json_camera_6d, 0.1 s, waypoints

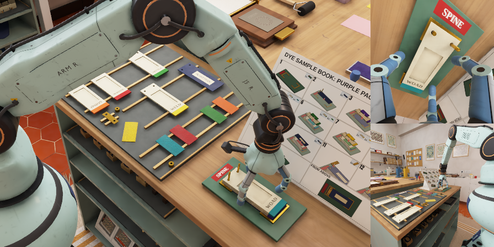R 184 153 1062, -2 71 71, 68 -51 52, 99, tips 0 -69 147, 44 26 147, -45 26 147. Base. Camera 880, 3 -72 -70
{"arm": {"position": [0.184, 0.153, 1.062], "rotation": [-0.728, -0.493, 0.476, 0.685, -0.506, 0.524], "gripper": 0.099, "thumb": [0.000, -0.069, 0.147], "index": [0.044, 0.026, 0.147], "middle": [-0.045, 0.026, 0.147]}, "base": [0.000, 0.000, 0.000]}

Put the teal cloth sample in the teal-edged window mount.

{"arm": {"position": [0.183, 0.129, 1.039], "rotation": [-0.728, -0.493, 0.476, 0.685, -0.506, 0.524], "gripper": 0.069, "thumb": [0.000, -0.052, 0.147], "index": [0.031, 0.018, 0.147], "middle": [-0.031, 0.018, 0.147]}, "base": [0.000, 0.000, 0.000]}
